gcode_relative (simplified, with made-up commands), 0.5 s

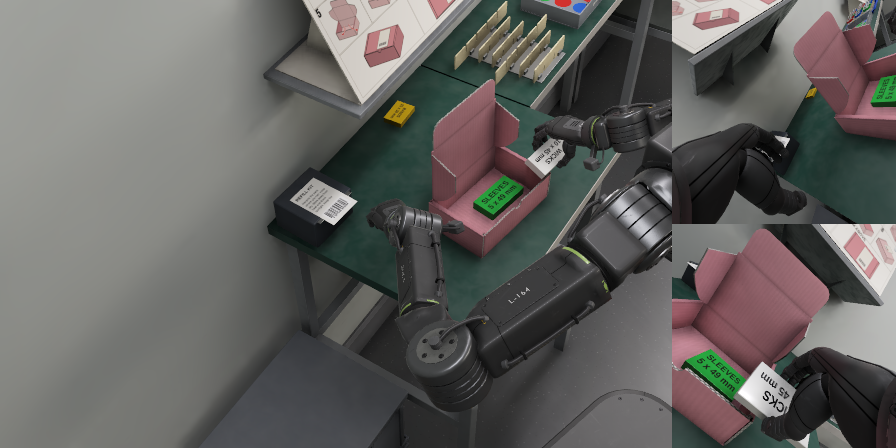R 459 -104 911, 29 6 -96, 95 11 29, 43, tips 12 10 104, 18 65 105, 3 65 105, -10 65 102, -23 63 91. L 471 290 973, 16 -6 -98, -92 34 -18, 44, tips 13 -11 105, 17 -68 105, 4 -68 105, -11 -68 102, -23 -69 92. Base. Camera -331 964 2234, 54 -37 -76, -63 -77 -8

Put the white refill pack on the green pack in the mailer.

T1 G91 G1 X47.0 Y63.2 Z-53.4 A1.2 B22.5 C0.9 S27.9
T2 G91 G1 X0.1 Y1.0 Z-0.3
